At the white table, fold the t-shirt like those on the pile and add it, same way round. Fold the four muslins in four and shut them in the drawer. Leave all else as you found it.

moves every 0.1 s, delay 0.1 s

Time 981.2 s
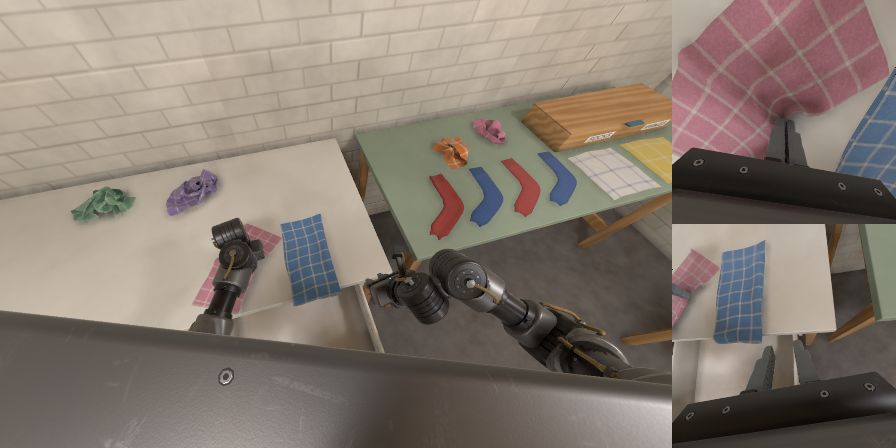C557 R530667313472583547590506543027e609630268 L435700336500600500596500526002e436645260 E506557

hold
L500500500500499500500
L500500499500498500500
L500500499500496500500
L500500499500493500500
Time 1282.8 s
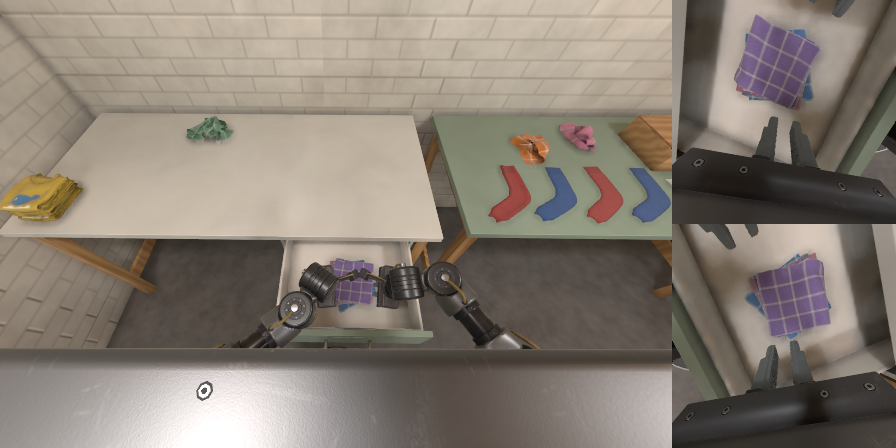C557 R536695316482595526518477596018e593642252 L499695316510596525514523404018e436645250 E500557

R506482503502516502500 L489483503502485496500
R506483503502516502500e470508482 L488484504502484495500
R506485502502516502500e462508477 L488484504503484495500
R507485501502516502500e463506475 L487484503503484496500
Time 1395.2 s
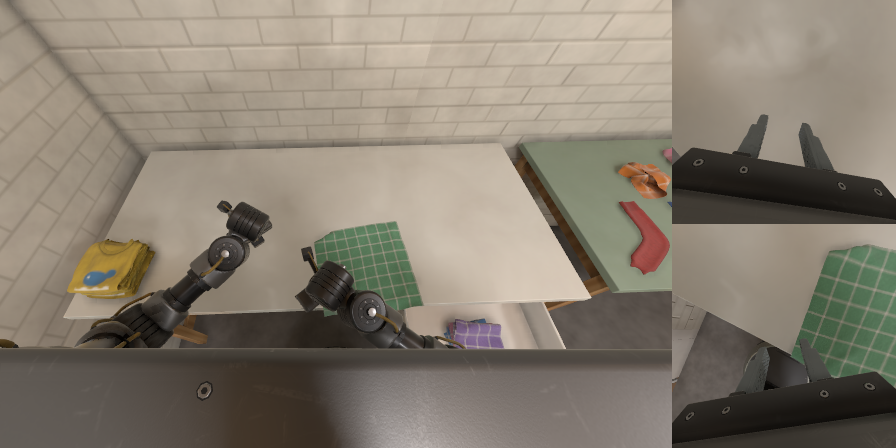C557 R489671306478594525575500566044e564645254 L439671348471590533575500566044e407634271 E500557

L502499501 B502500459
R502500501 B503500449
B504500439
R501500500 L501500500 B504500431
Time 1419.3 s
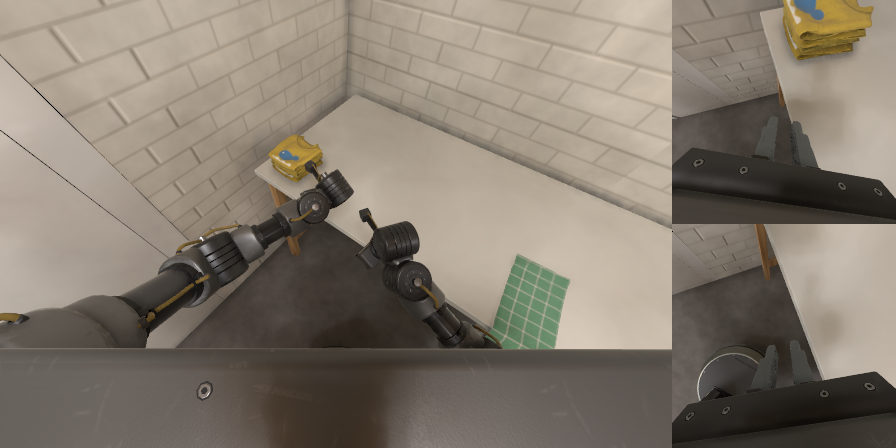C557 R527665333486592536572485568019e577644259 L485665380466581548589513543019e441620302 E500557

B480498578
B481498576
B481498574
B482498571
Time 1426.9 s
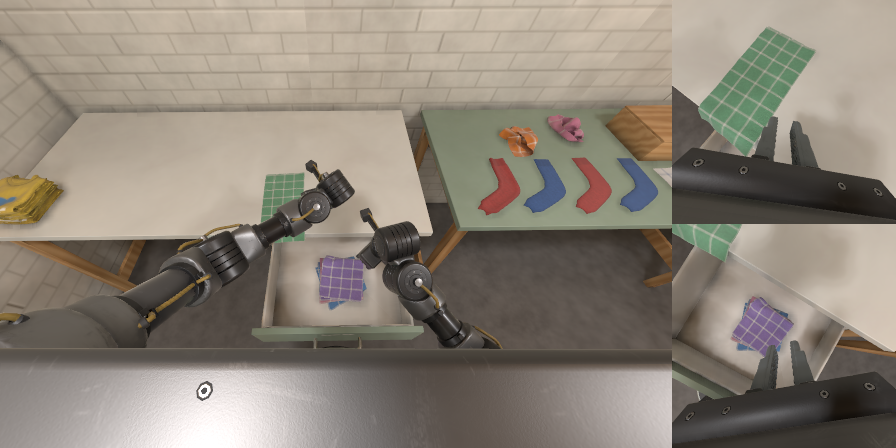C557 R528665334486592536572485568019e577644257 L485665380465581548589513543019e444620305 E500557

hold
hold
L500500500 B500500500
L498502499500502500500
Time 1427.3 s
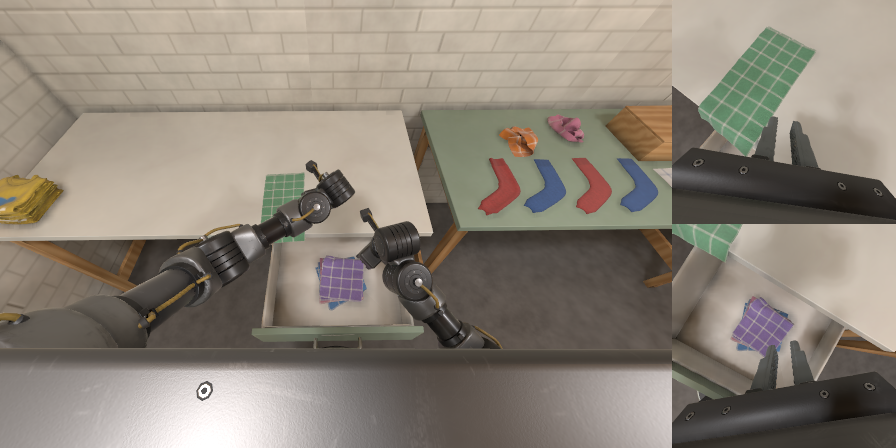C557 R528665334486592536572485568019e578644257 L485665380466581548589513543019e444620305 E500557

L496505499499505501500
L494508498499508502500
L491510497499512503500
L488513495499516504500e481511487
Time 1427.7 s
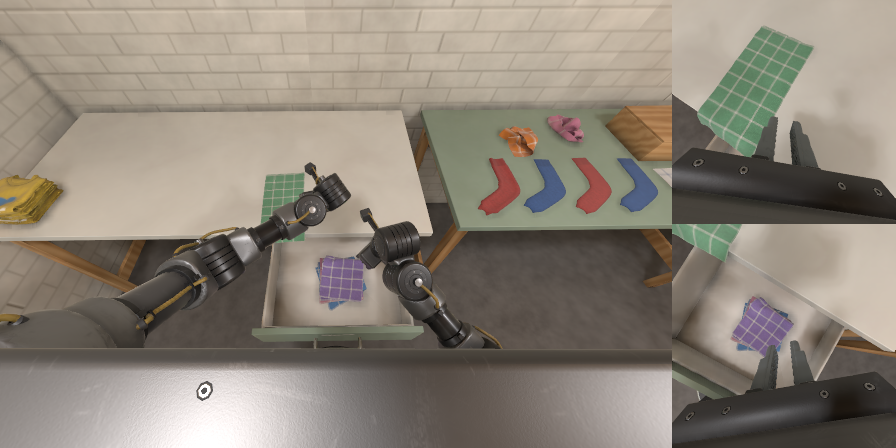C557 R528665334486592536572485568019e577644257 L483668379469581550593516532019e439622303 E500557

L486515492499518505500e479513483
L484516490500521506500e474514481
L482516488500524508500e469514479
L479515486501526510500e467513476
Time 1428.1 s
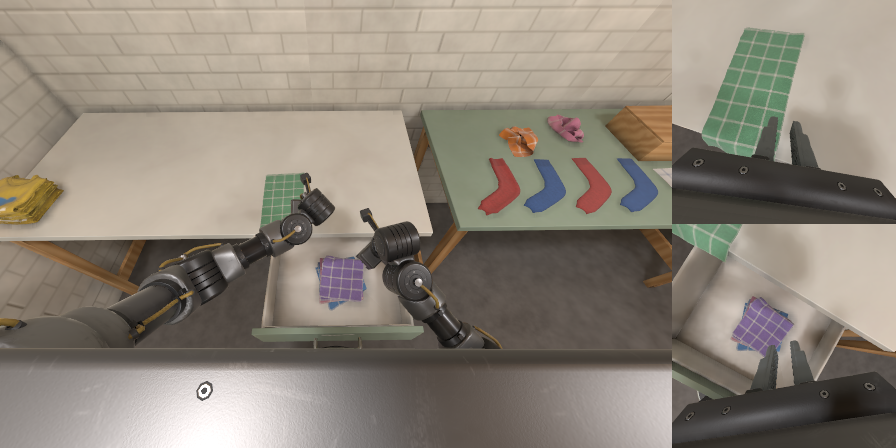C557 R528665334486592536572485568019e577644257 L478673376477579557597523508019e432626298 E500557

L477514483503527512500e465511473
L476511481504527514500e465509471
L476508478504528516500e464508469
L475504476505528517500e463505468
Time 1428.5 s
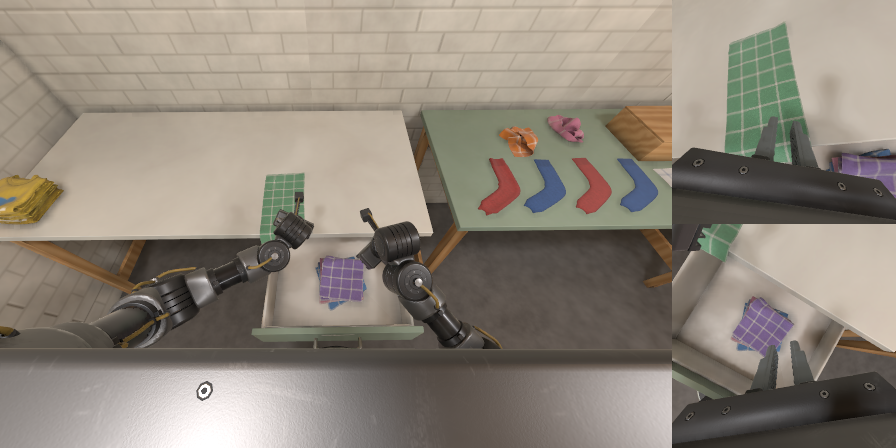C557 R528665334486592536572485568019e578644257 L467679368489573568585543469019e415632283 E500557

L474502474507527518500e462502467
L474498473508525519500e465500468
L474495472508524520500e467498469
L475492473508522520500e469495471
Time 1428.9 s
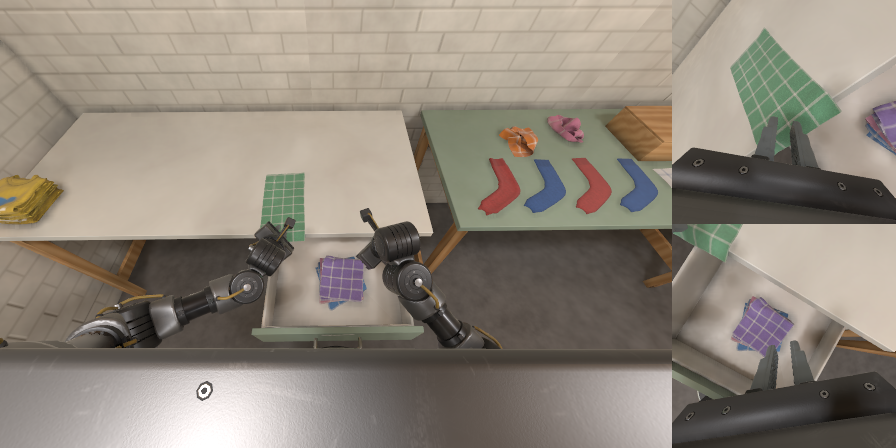C557 R528665334486592536572485568019e578644257 L456678356497564577554566448019e399632270 E500557

L477491475508519519500e472493473
L479489477507516518500e476493476
L480489478507514517500e479493478
L483489481506512516500e482493482
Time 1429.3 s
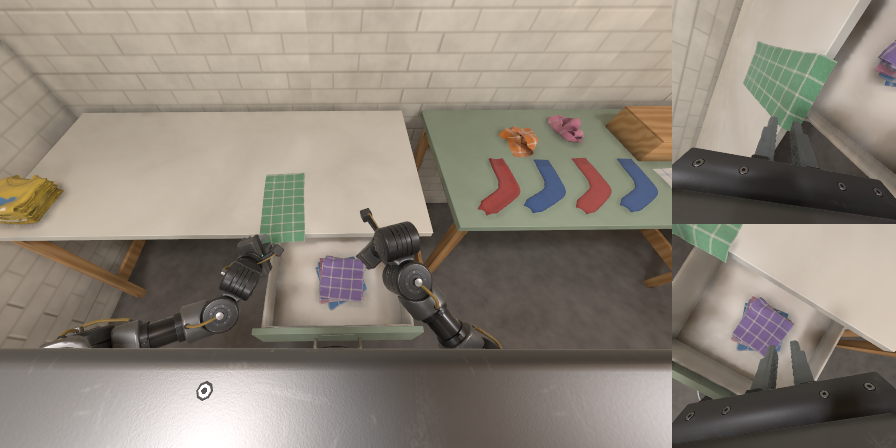C557 R528665334486592536572485568019e578644257 L448674347501556583524580445019e391629261 E500557

L486491484505510513500e485493485
L489492489504507510500
L492494492503504507500
L496497496502502504500
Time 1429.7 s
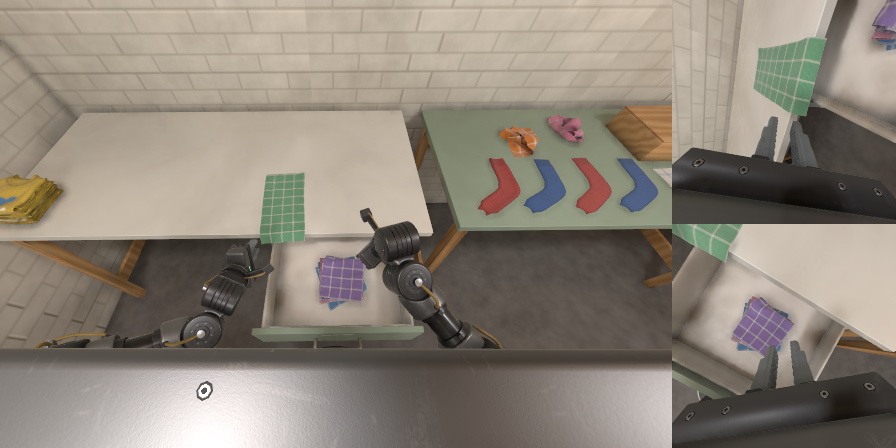C557 R528665334486592536572485568019e578644258 L442670341503551586503586449019e384626255 E500557

L499499498
hold
hold
hold
R498501501500499500500
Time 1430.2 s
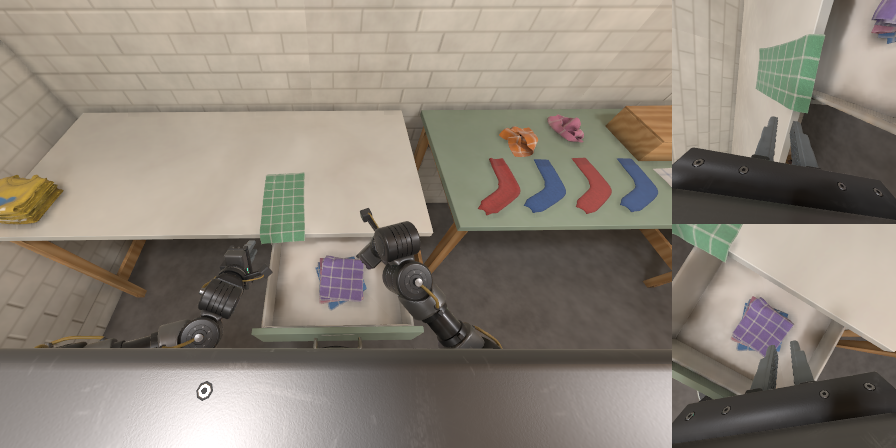C557 R528665334486592536572485568019e578644257 L442670340503550587501587450019e383626254 E500557

R489504504502496500500
R474509508506492499500e493499506
R458513512511486497500e491498512
R446517515515481495500e486497515
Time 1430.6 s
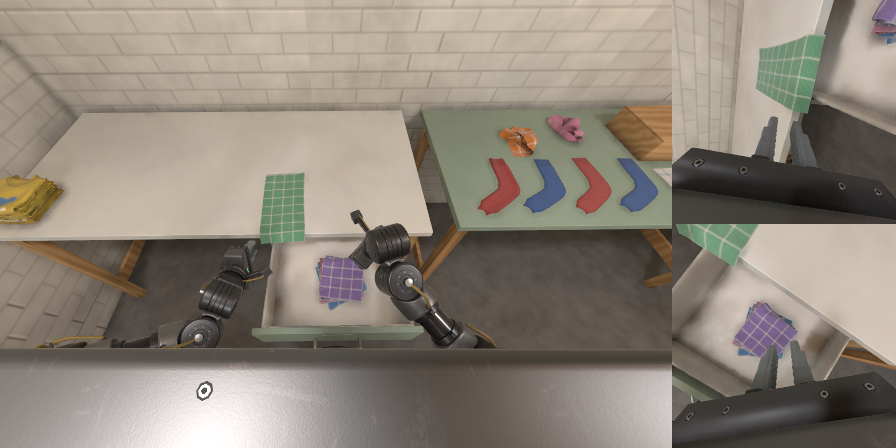C557 R518668337483589542564478574019e575644260 L442670340503550587501587450019e383626254 E500557

R438518516519478493500e480497515
R435517514523476491500e477496516
R438514511526475489500e478495515
R444510508527476487500e479495514
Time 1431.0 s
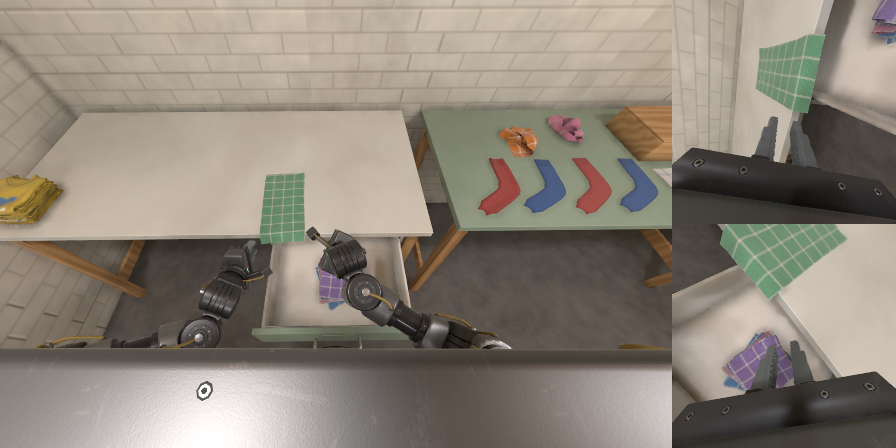C557 R495675342478578558537452579019e568643265 L442670340503550587501587450019e383626254 E500557

R454505506527478487500e482495513
R463501504524481488500e486495510
R474499502519486491500
R485498501512492495500
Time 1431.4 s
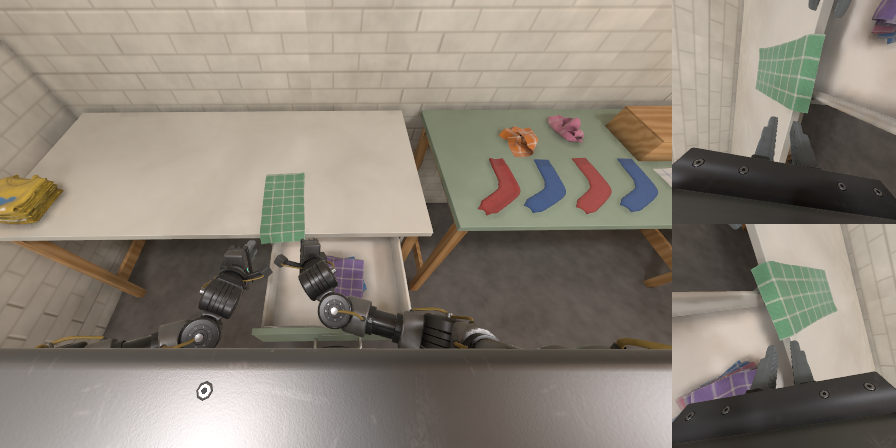C557 R477677344471559575505422563019e560641270 L442670340503550587501587450019e383626254 E500557

hold
hold
hold
hold
hold
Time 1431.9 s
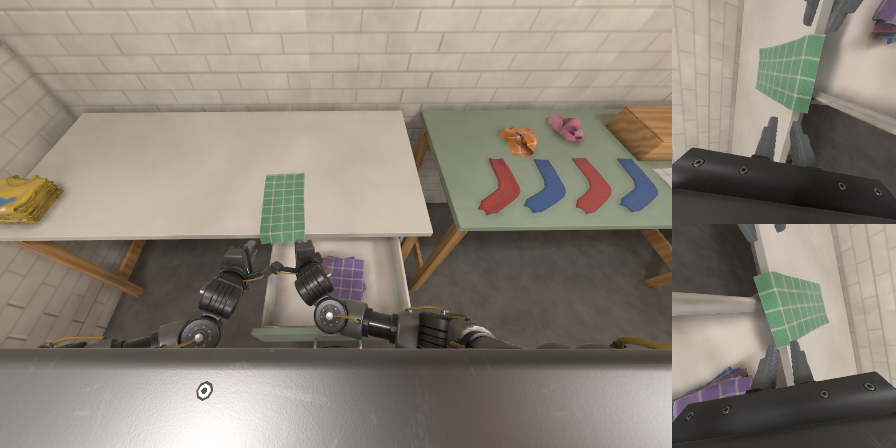C557 R475677345469555578500418557019e559640271 L442670340503550587501587450019e383626254 E500557

R500502500500500500505 L500505500500500500506
R500504500500500500511 L500510501501500500514
R499506501500499500500 L500516502
R499508502501499499508 L501519503502500499516
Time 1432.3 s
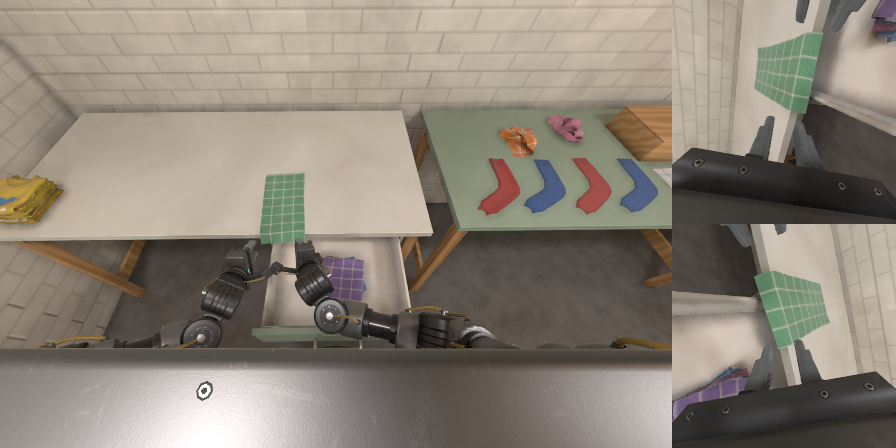C557 R474678345468554578500418557030e558640271 L442674341503549587501587451033e384627254 E500557

R500509503 L501521505502500499500
R499510503500499500508 L501521506502500499510
R499511504500499500500 L500519508502500499500
R499511505500499500508 L501518509502500499510
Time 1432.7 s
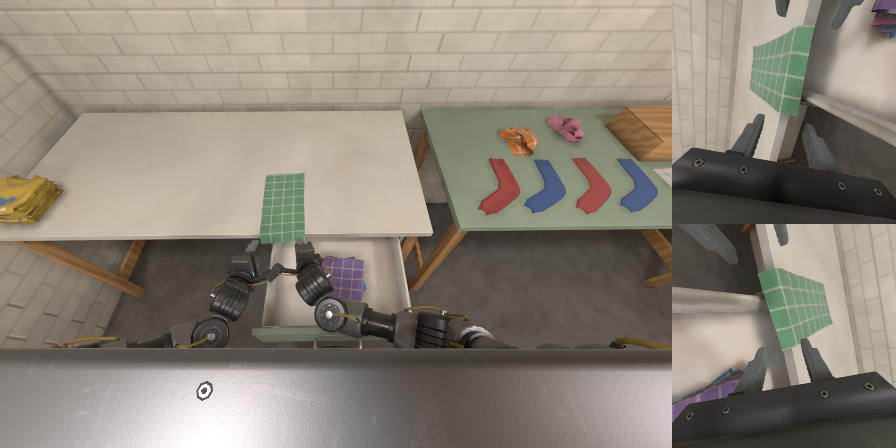C557 R474682346468554578498418557046e558640271 L442683343504546589502589454053e388629254 E500557

R499510507 L501517510
R499511508501500500504 L501516510501500500504
R499512509 L501515511501500500500
R499512511 L501513513501500499503
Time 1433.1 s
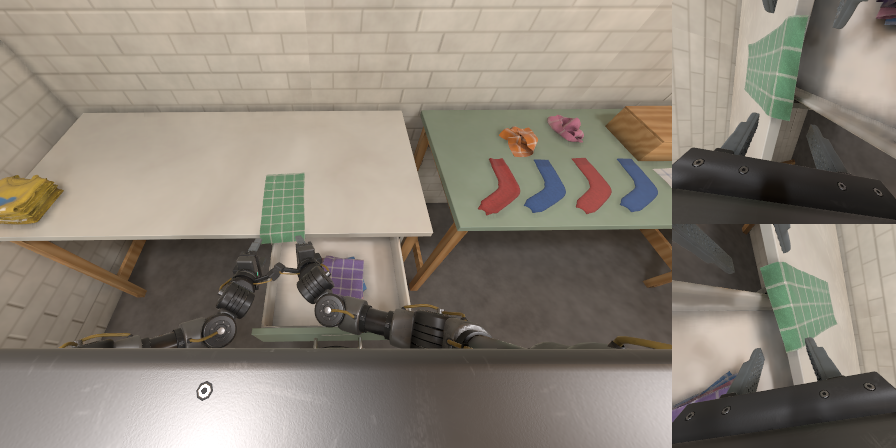C557 R474687349468553578498417556058e555639272 L442690348504544590503590456067e392631256 E500557

R500511516 L500511516
R501510519500499499500 L500509518
R500508519 L500505519
R500505519500500500503 L500502519
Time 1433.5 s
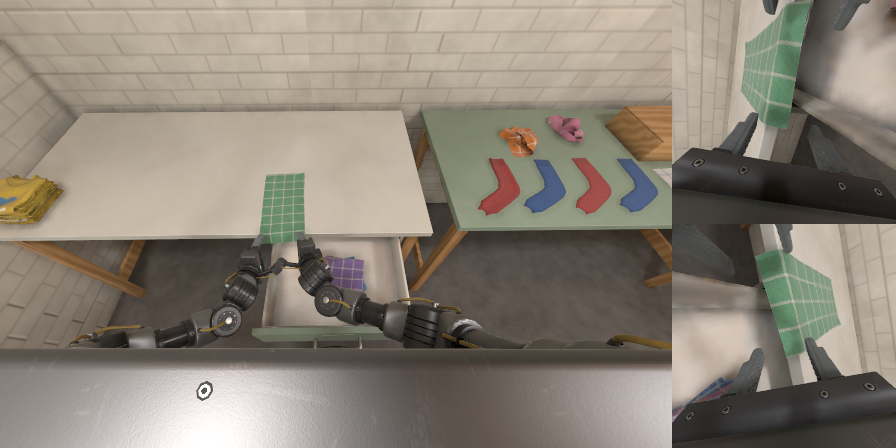C557 R474691356468553578497417556058e553638275 L442693354504544590503590456070e395632259 E500557

R500503517 L500500519
R500502515e496494513 L500501518
R500501513e498494513 L500500516
R501500510e498496508 L500499512
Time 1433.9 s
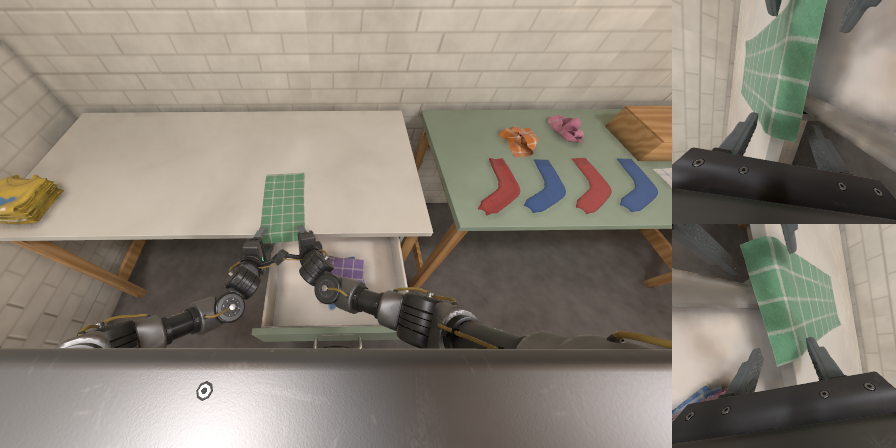C557 R473692363468553578498417555061e550635279 L442693362504544590503590456070e397632264 E500557

L500499506
R500500501
hold
hold
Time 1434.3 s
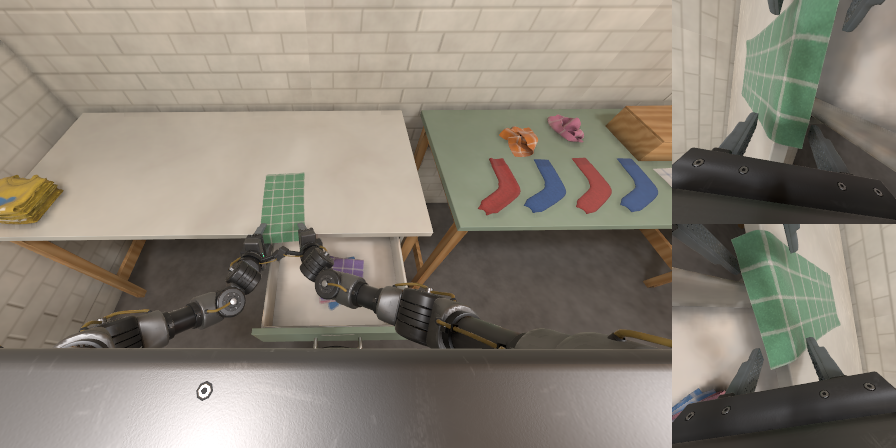C557 R473692365468553578498417556061e549634282 L442693364504544590503590456070e398632266 E500557

hold
hold
R501500499500500500493 L500500500501500501494
R501499498 L500499500
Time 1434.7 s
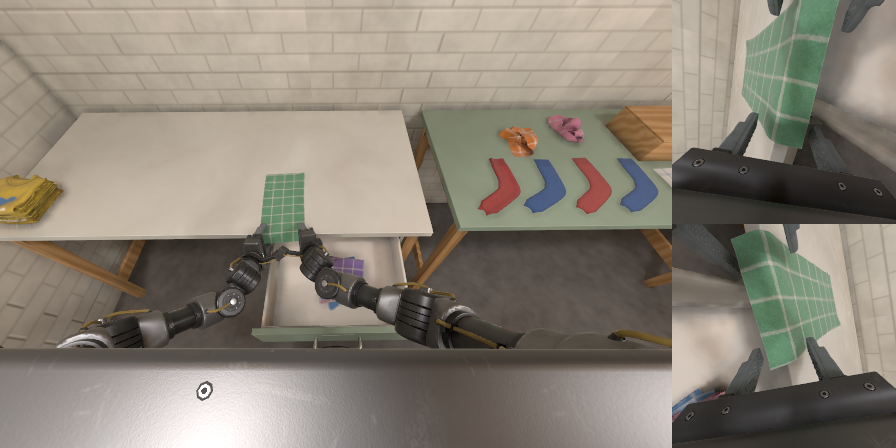C557 R474692365468553578498417556061e549634281 L442693364504543590503590456070e398632266 E500557

R501498498499500500486 L501497499500500500487
R500498498 L500495498e496497502
R500498498500500500493 L500495496500500500492
R500497497 L500496495
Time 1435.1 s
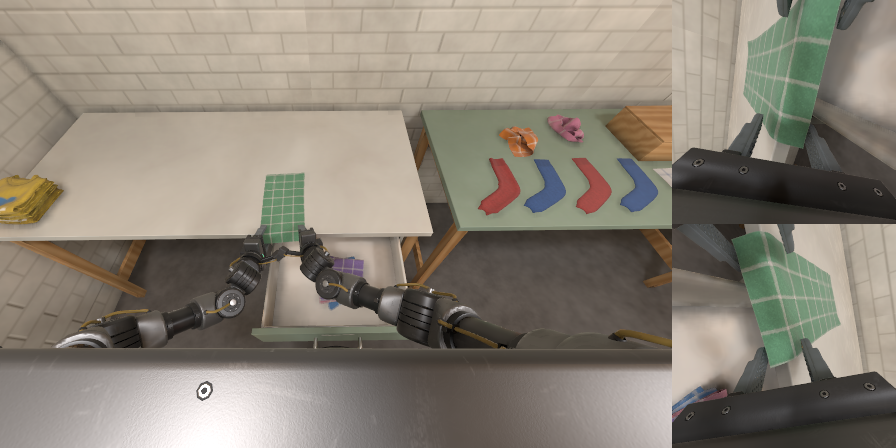C557 R474692364468554578498417556040e550634281 L442692363504543590503590457049e397631266 E500557

R500497497500500500492 L500497493500500500491
R500497497 L500496493
R500498498500500500492 L500496493500500500490
R500498498 L501496493
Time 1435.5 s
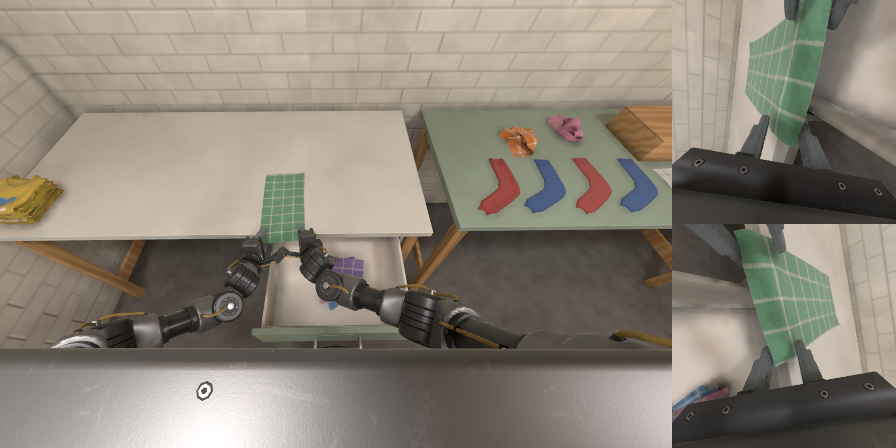C557 R474691363468554578498417556024e551635281 L442690361504543590503590456030e395631264 E500557

R500498497500500500490 L500497494500500500489
R500498497500500500490 L500498495
R500498498500500500493 L500499495500500500490
R500498498500500500493 L500499496
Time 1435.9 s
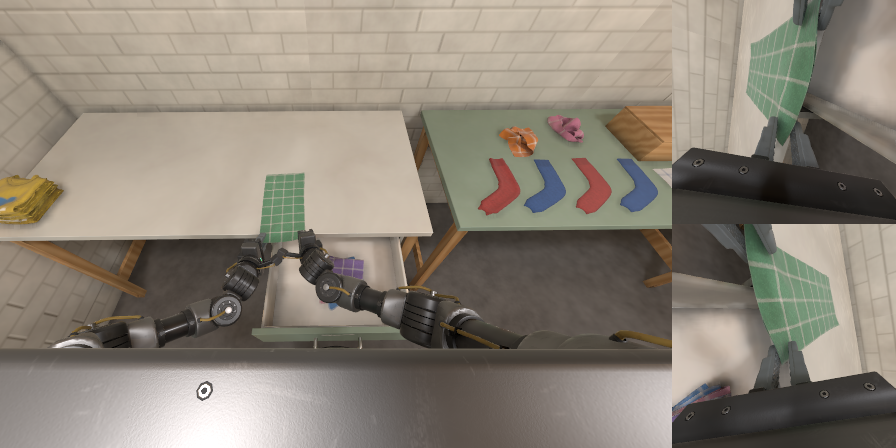C557 R473689362468554578498417556005e552635280 L442689358504543590503590456009e394631263 E500557

R501500497500500500495 L500500497500500500495
R501499497 L500501498
R501501497 L500502498
R500501498
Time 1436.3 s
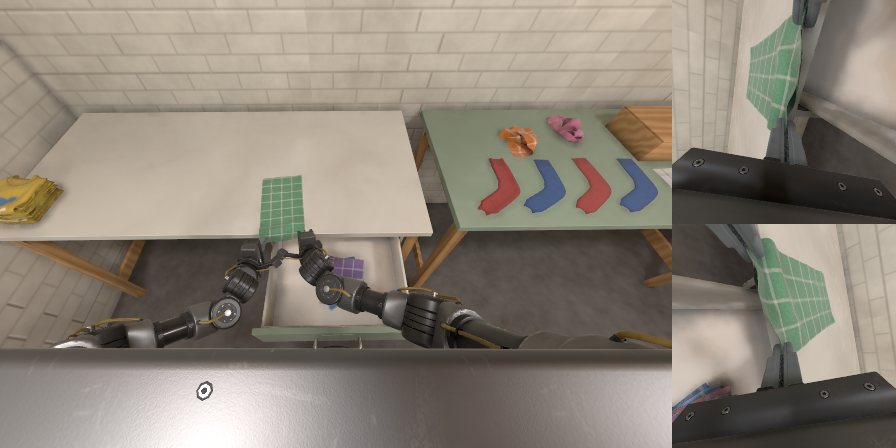C557 R474689361467553578498417556002e553636280 L442690357504544590503590456002e394631262 E500557

hold
hold
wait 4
R500497500 L500497500
R500490500e501491501 L500490500e500491501
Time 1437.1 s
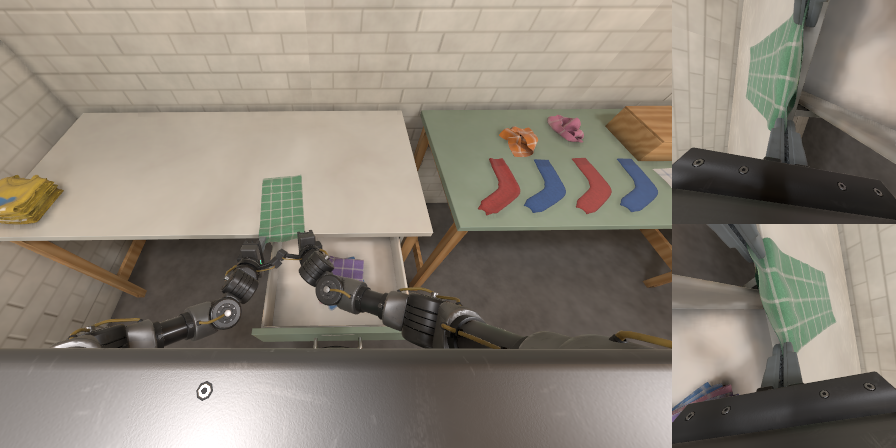C557 R474689360468554578498417556002e553636280 L442689357504544590503590456002e394631262 E500557

R501482500e501482501 L500482500e501482501
R500477500e500477500 L500478500e501477501
R500479499e499478499 L501479499e501479501
R500484499e499483499 L500484500e501483500
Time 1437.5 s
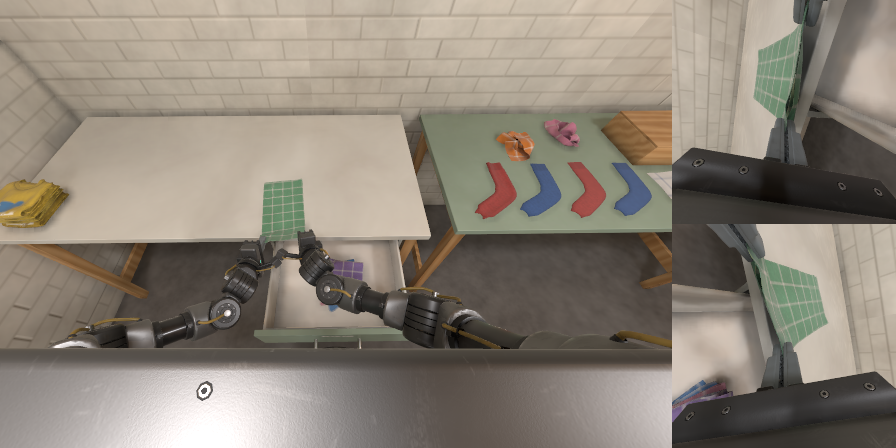C557 R474688360468554578498417556002e553636280 L442689357504543590503590456002e394631262 E500557

R500492500e499491500 L500492500e501491500
hold
hold
hold
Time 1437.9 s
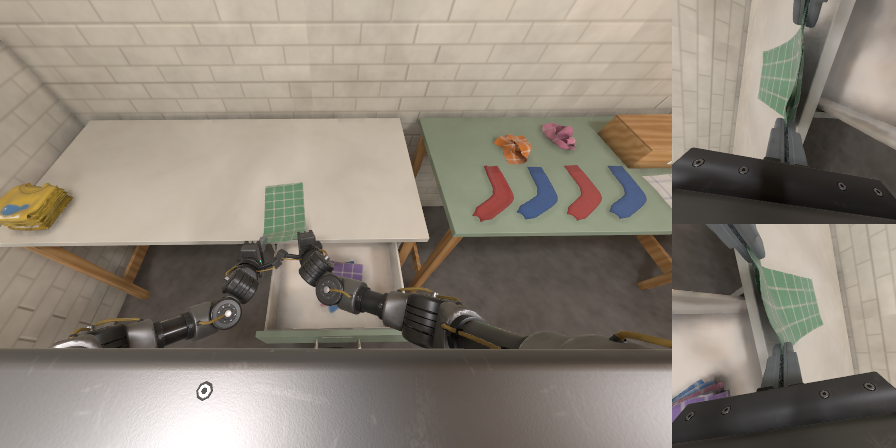C557 R474689360468554578498417556002e553636279 L443690357504544590503590456002e394631262 E500557

hold
R503495499501500500500 L503495499
R505491497 L505490499
R508486495502501500500 L508485498499500501500
R511482494503502499500 L511481497
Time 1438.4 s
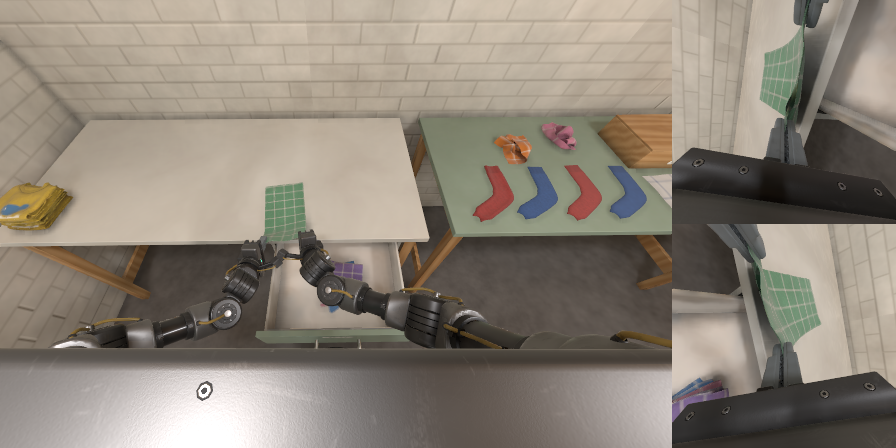C557 R475687360468553578498417555002e555636279 L444688357504543590503590456002e394631262 E500557

R513479493504502499500 L514478496
R514478493504501500500 L515476495499499500500
R515478493504501500500 L515477495498499500500
R515478493504502500500 L515477495
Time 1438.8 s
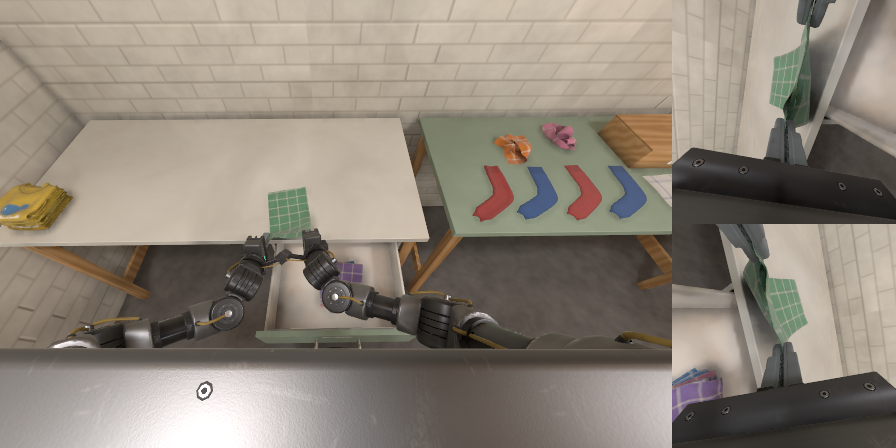C557 R480678357470549582498414551002e563638278 L449678355503545589503589455002e394631262 E500557

R515478492503502499500 L516477494499500501500
R516479492503502499500 L517478494
R516478492 L517478494500501500500
R517477492501502500500 L517477493500502500500e509503504
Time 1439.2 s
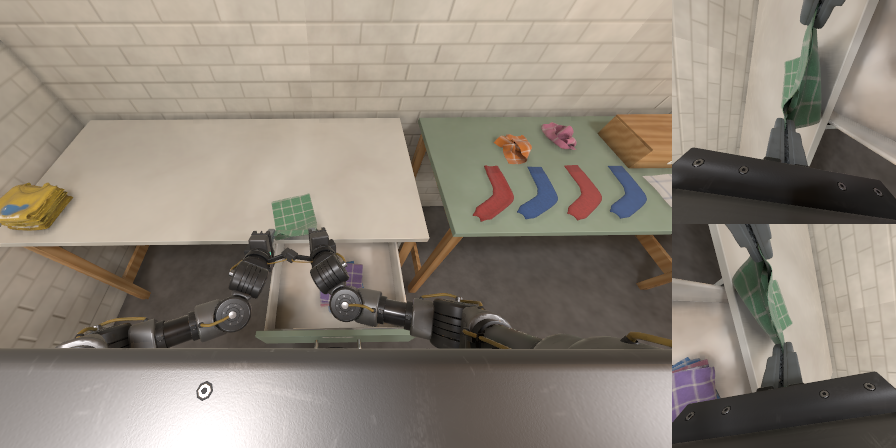C557 R487669353472546584498412548002e569638277 L456669353503547588502588453002e398633263 E500557

R517475492501502500500 L518475493500502500500
R518475491501502499500 L519475493500502499500
R519476491500502499500e509499502 L518477491
R519477491500502499500e507500500 L519478490500502500500
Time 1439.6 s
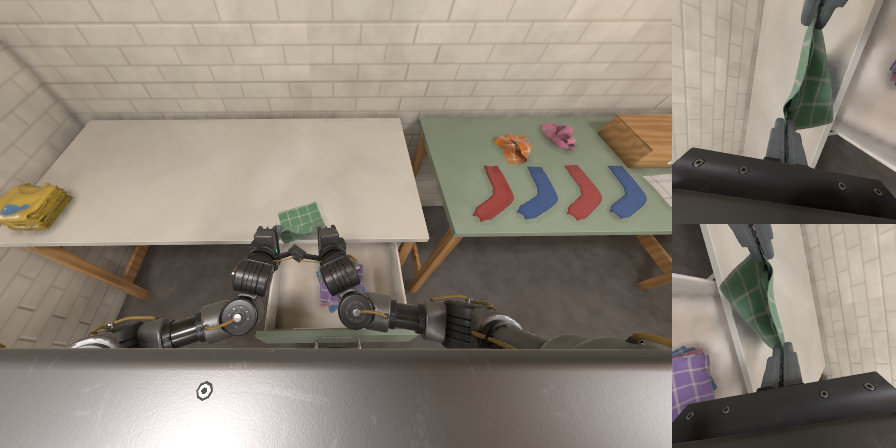C557 R493660350474546585499412547002e573638277 L463660350505547588501588453002e401634264 E500557

R519480490501502500500e504504491 L520480490500502500500e527513492
R519485489501502500500e501508480 L520484491e530515484
R520490488500502500500e502509474 L520490489500502499500e531514478
R520494487500502499500e504509472 L520494487500502499500e526511477
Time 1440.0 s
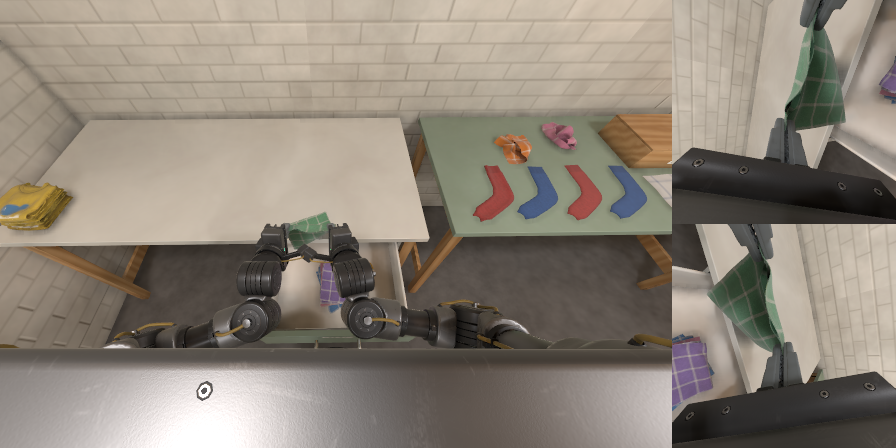C557 R501651346476546586500412547002e576640273 L471651346508547588500588453002e412639260 E500557

R521498486500501500500e509508470 L521497486500503498500e520508482
R523500485e514508468 L523499484500504498500e514505488
R524501483499500500500e516507464 L524501483500505498500e510504489
R523500481499499500500e517504467 L524501481499505497500e509503489
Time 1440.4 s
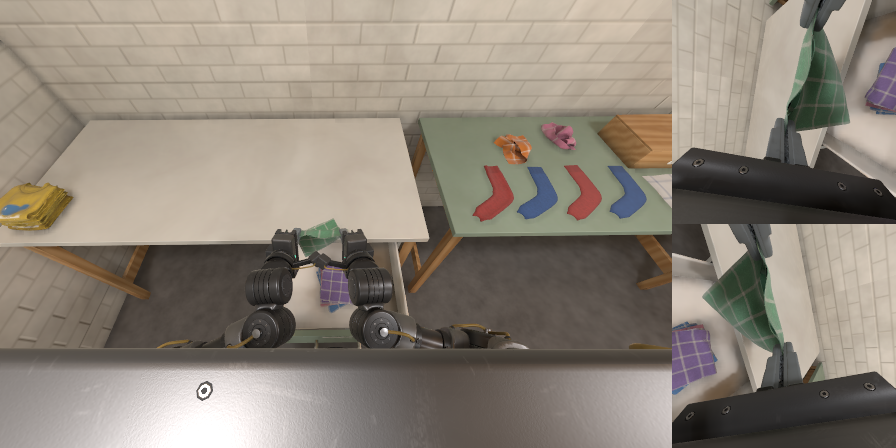C557 R510650340477546586500412548002e580643261 L479650340513547587500588452002e421643253 E500557

R521500479 L521501479499505497500
R518501478 L519500478499505497500
R515501478499499501500 L515501478499505498500
R511501478499498502500 L512501477499504498500
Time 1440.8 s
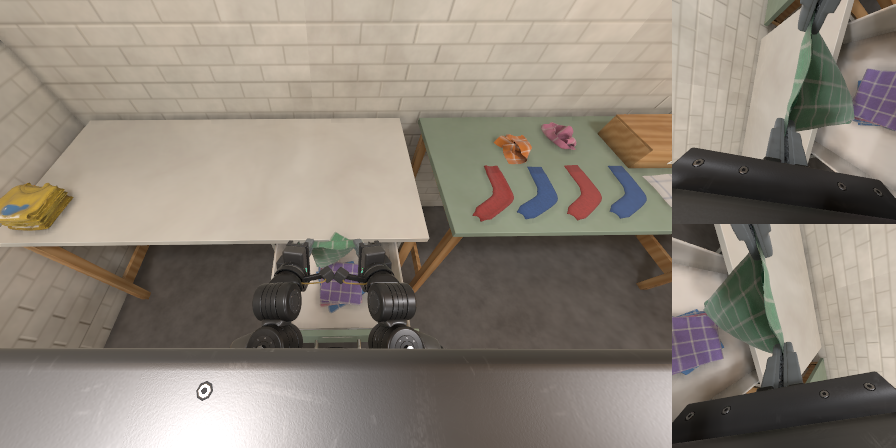C557 R519650332476547585500413549002e587644250 L488650332521548585500587451002e424644248 E500557

R509502475499497502500 L509501475499503498500e504502475
R508502473499497501500 L508501473499503498500e505502468
R506500473499497501500 L506501473499503498500e502500470
R504501474499498502500 L504501474499502498500e498498476
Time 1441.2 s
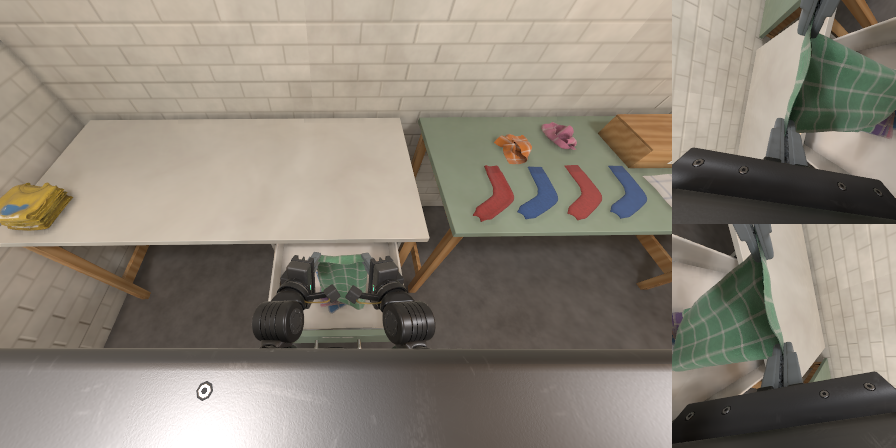C557 R524651321472548583500413550002e595643242 L493651321527548583500586450002e425645238 E500557

R501501480499498502500 L502501480499502499500e496497483
R500501485 L500501485e495498488
R500500492 L500501492e497499493
Le498500497
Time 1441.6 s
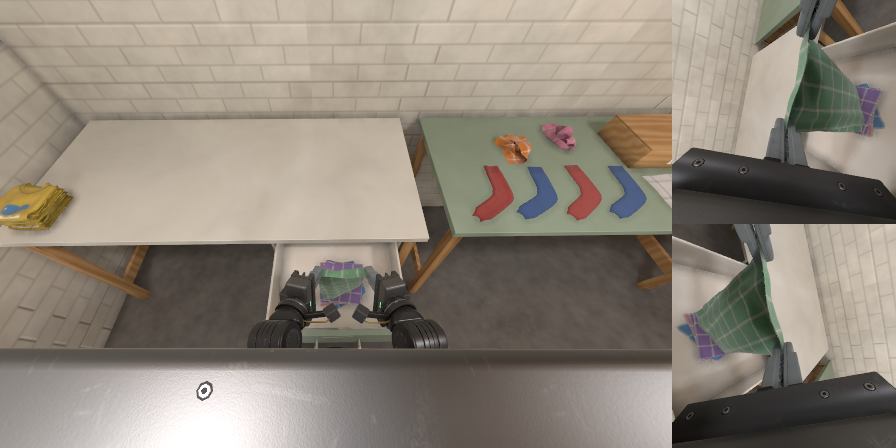C557 R525651312469549582500414551002e599641234 L494651312530549582500586449002e424644229 E500557

hold
hold
hold
hold
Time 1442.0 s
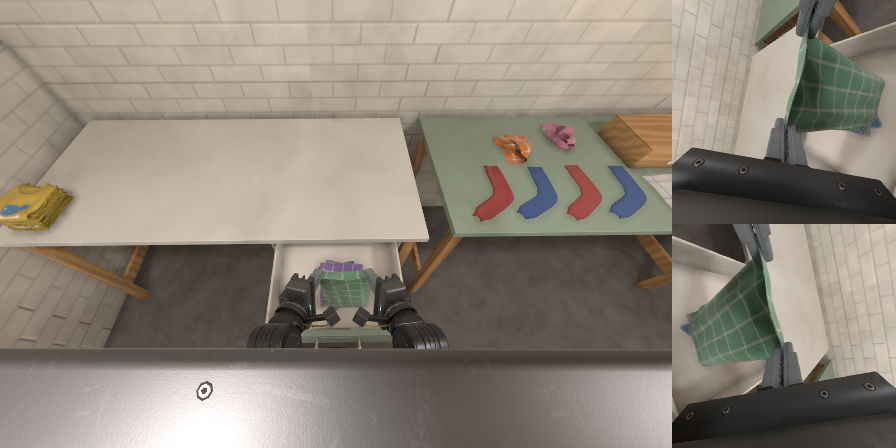C557 R525651312469549582500414551002e599641234 L494651312530549582500586449002e424644229 E500557

hold
hold
hold
hold
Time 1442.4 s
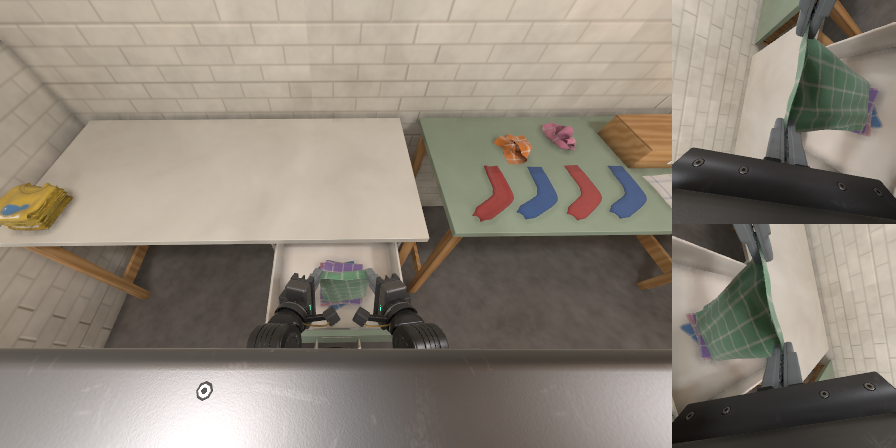C557 R525651312469549582500414551002e599641234 L494651312530549582500586449002e424644229 E500557

hold
hold
hold
hold
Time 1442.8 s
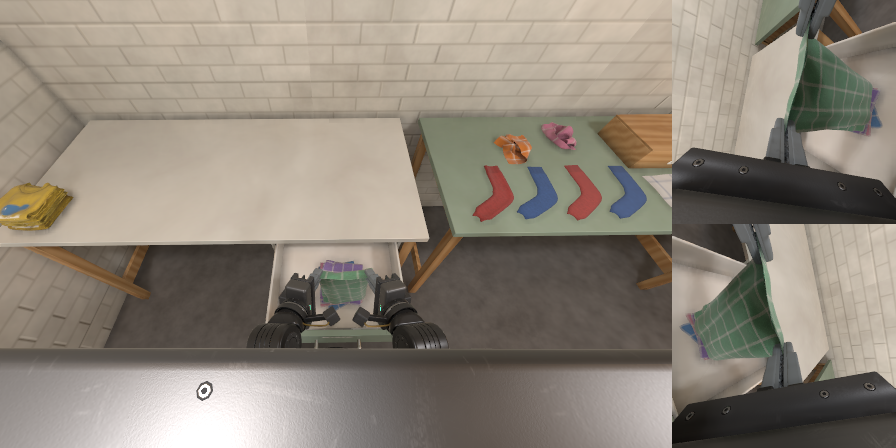C557 R525651312469549582500414551002e599641234 L494651312530549582500586449002e424644229 E500557

hold
hold
hold
hold
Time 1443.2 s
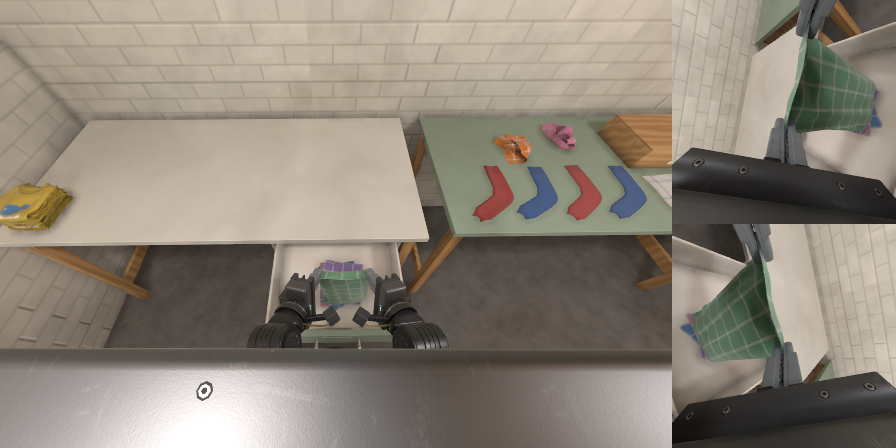C557 R525651312469549582500414551002e599641234 L494651312530549582500586449002e424644229 E500557

hold
hold
hold
hold
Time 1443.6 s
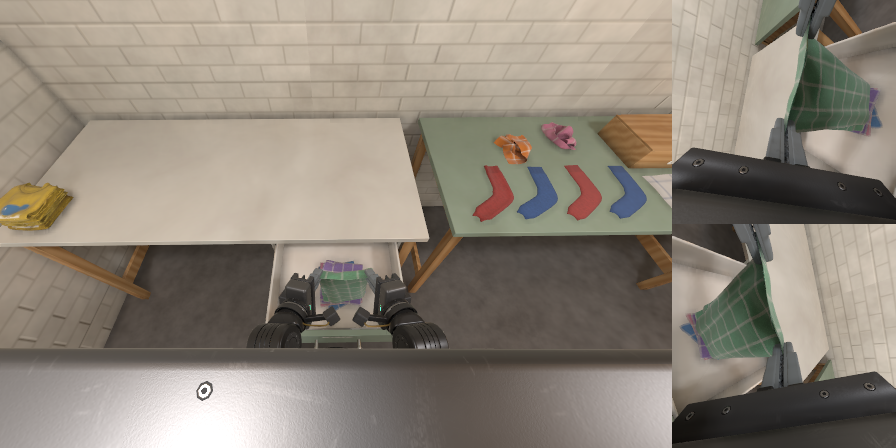C557 R525651312469549582500414551002e599641234 L494651312530549582500586449002e424644229 E500557

hold
hold
hold
R500501500 L500500499
R500504499 L499504498499500500500
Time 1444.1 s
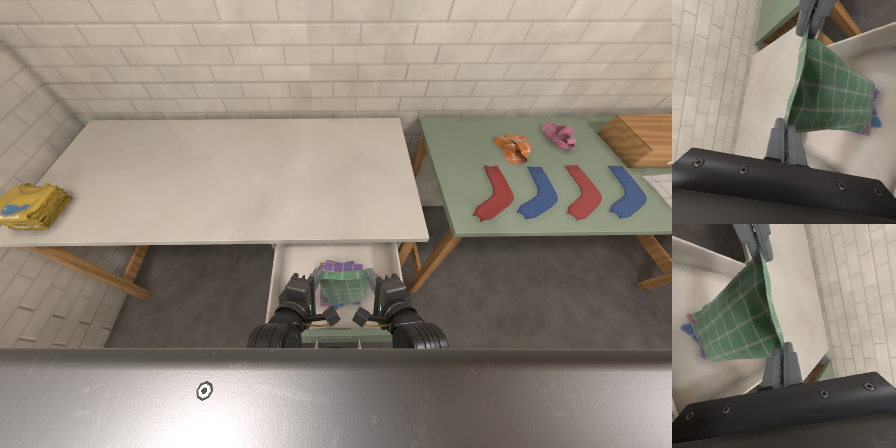C557 R525651312469549582500414551002e599641234 L494651312530549582500586449002e424644229 E500557

R499508498499500499500 L499508497
R499513498 L499513498498499500500
R499516500498501499500 L499515500
R500517505498501500500 L499517505498498501500
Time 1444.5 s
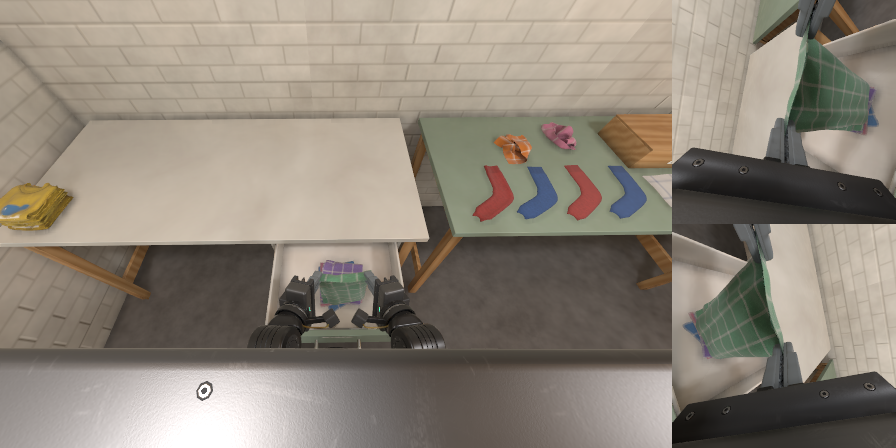C557 R524655311469550581499415552002e600641234 L494654311529550581500585447002e423644229 E500557

R500517510498500500500 L500517510498498502500
R500516514498500500500e507498521 L500517513497497502500
R500515515497501500500 L500516515497498502500
R500514516497501499500 L500514516497498501500
